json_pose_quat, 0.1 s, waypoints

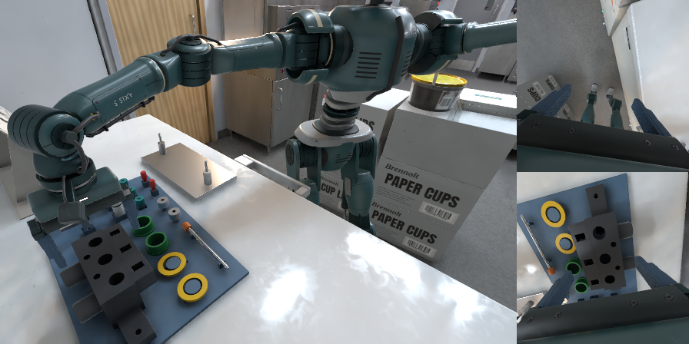R 356 -733 137, -1 0 -100, 44 -90 0, 110. L 515 110 286, 0 0 -100, 0 -100 0, 110. Base. Camera 738 -573 498, -78 27 -56, 31 95 2
{"right": {"position": [0.356, -0.733, 0.137], "rotation": [0.000, -0.974, -0.227, 0.005], "gripper": 0.110}, "left": {"position": [0.515, 0.110, 0.286], "rotation": [0.000, -1.000, 0.000, 0.000], "gripper": 0.110}, "base": [0.000, 0.000, 0.000]}

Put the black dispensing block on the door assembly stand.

{"right": {"position": [0.355, -0.733, 0.134], "rotation": [0.000, -0.974, -0.228, 0.005]}}
